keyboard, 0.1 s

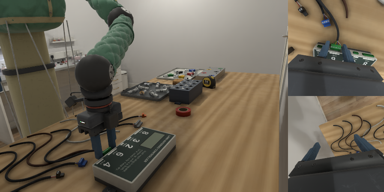R -472 134 506, 0 100 0, 64 0 77, 110. L -121 298 453, 0 100 0, 55 0 83, 40. Camera 339, -2 32 95, 100 6 0

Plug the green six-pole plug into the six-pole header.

L> a1 w1 z5
